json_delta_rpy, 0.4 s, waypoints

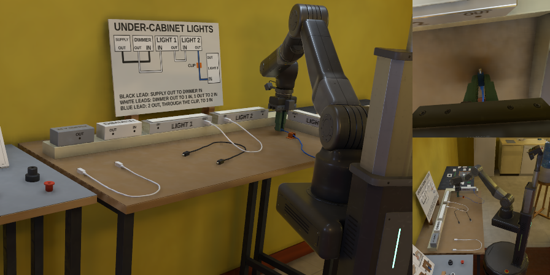R 724 -98 24, 0 0 -100, 46 -89 0, 11. Base. Camera -1132 701 487, 93 -26 -25, -24 -97 8

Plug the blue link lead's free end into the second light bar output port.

{"arm": {"position": {"x": 45.8, "y": 19.0, "z": 29.2}, "rotation": {"roll": 0.0, "pitch": 0.1, "yaw": 0.7}, "grip": 0.00}, "base": {"forward": 0.0, "left": -0.1, "turn_left": 0.0}}
